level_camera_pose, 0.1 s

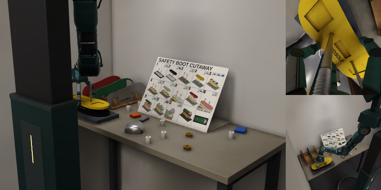R -311 528 1794, 0 100 -5, 94 -1 -35, 99, tips 0 -46 153, 71 41 151, -39 23 155. Base. Camera 662, 0 27 96, 100 0 0
R422632699500600495594499465099t500500500i500500500m500500500 B500500500

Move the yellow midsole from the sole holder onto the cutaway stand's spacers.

R422632699500600495594498465047t500502502i458475504m511494500
